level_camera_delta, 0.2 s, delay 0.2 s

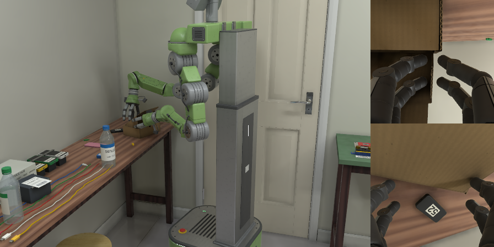R -334 631 2251, -9 94 -34, -25 -35 -90, 105, tips 18 -60 147, 18 61 147, -18 60 147, -18 -59 147. L -284 615 2129, -75 35 57, -61 -2 -79, 14, tips 18 15 147, 18 -15 147, -18 -15 146, -18 15 147. Base. Camera 704, 0 28 96, 100 1 0

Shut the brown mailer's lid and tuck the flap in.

R500502500501500500497t500500500i500498501m500500500r500500500 L547495487483503512490t500495500i500506500m500505501r500495500 B500500500
